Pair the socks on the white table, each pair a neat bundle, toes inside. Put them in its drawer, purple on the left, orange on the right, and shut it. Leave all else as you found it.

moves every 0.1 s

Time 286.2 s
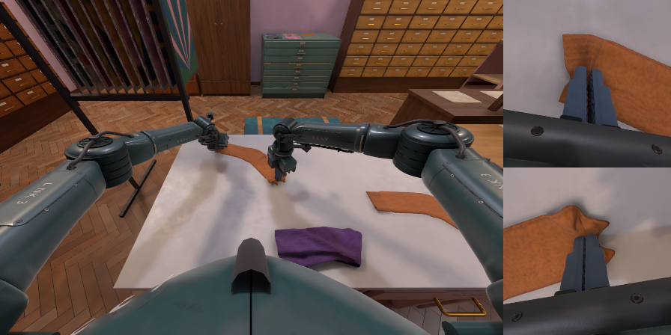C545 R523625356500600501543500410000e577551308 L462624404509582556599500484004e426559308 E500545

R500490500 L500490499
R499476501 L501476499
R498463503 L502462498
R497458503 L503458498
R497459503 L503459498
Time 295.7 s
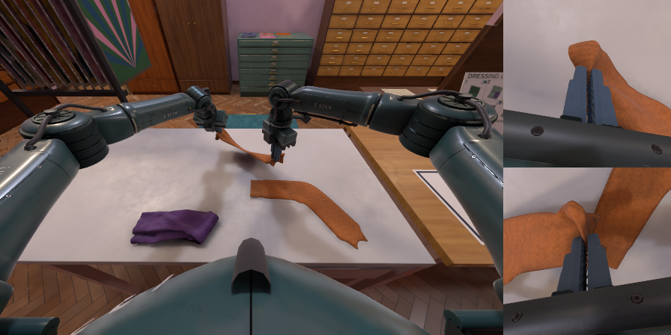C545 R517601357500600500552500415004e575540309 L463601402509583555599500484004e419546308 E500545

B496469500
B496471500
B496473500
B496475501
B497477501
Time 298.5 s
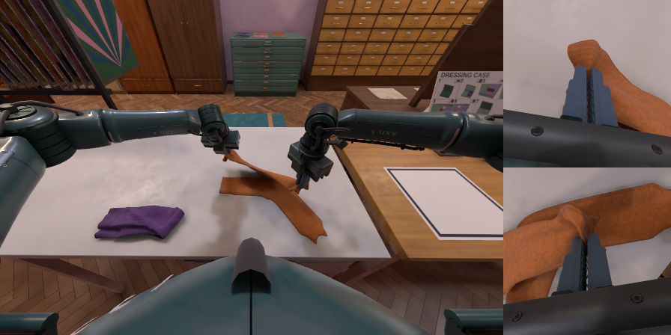C545 R536604328500600500552501414004e602540296 L476603368505586550600500491004e409542304 E500545

R527509453 L518510448496497500500
R519516461 L512516457497497501500
R509522471e511505488 L506522468
R501526481e503507496 L500527479
R497528486 L496528485499500500500
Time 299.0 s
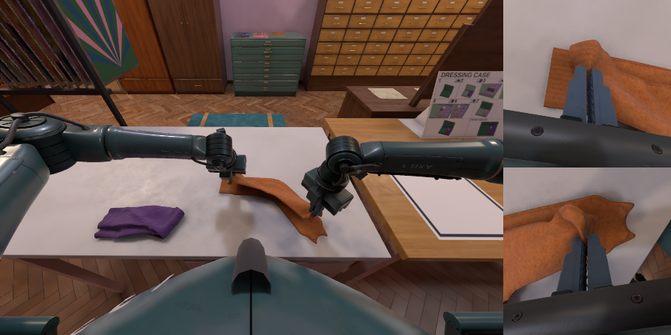C545 R543614312500600500552500414004e612542286 L480613350503588547600500494004e409545304 E500545

R495529489 L495529489
R495526490500500500510 L494527491499500500510
R498517493 L494517495
R501506495500500500521 L495505498500500500524
R503500496 L496500500
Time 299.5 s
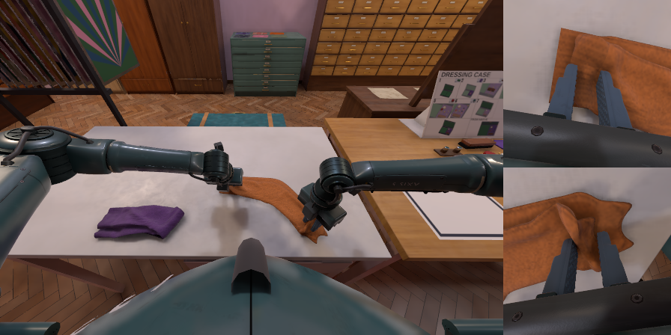C545 R541623308500600500552500414027e611548287 L477622347503588547600500494027e407551303 E500545

R502499496 L496499500
R501499497 L497499501
hold
hold
hold
R501486499 L496485500
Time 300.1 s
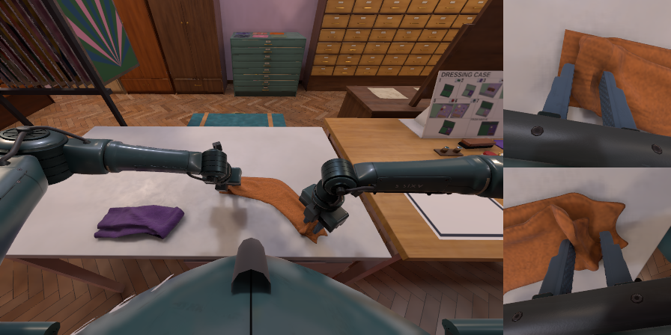C545 R542622307500600500552500414028e612548286 L476622347503588547600500494028e406550302 E500545

R500472500500499500505 L491472501499500500500
R494470511500496500500 L486468502496499500500
R486478526500493500507 L482474503492498500500
R479486538500490500500 L478480504489498501500
R475490543500488500507 L477483504488498501500
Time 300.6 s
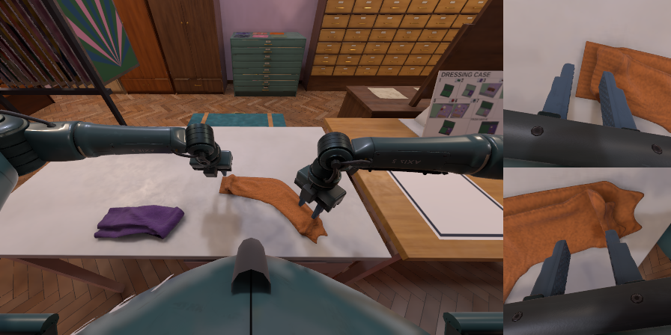C545 R537610316500600500559500419039e607543291 L468608348501593538600500496028e400542299 E500545

R474492545500488500500e467494527 L478485504489498500500
R475494545500489500504 L477485504489498500500
R477502540501490500500 L476485504490498500500
R481512532501491500500 L475485503491498500500
R489522519 L478487502494499501500
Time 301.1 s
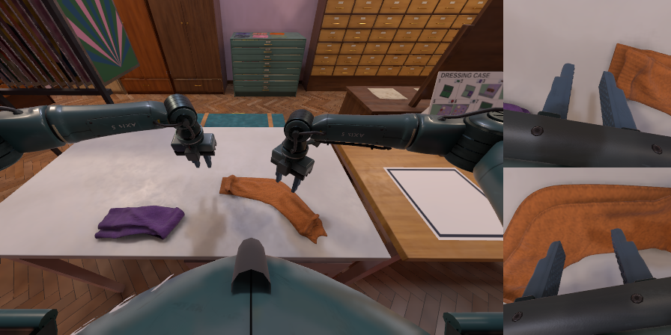C545 R524611337500600500574500433050e591543303 L456601350501598520600499499028e395538296 E500545

R497527507501498500500 L483491501
R500520501 L491495500
L497498500500500500500
hold
hold
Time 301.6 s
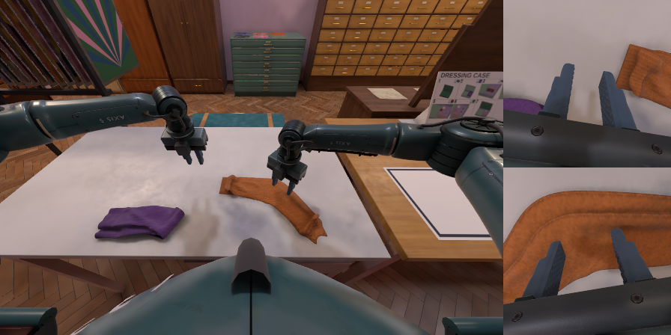C545 R523618339500600500575500434050e588547304 L451598350500598517600500499028e393537294 E500545

hold
hold
R501510498
R501520497
R502521496
R500513498
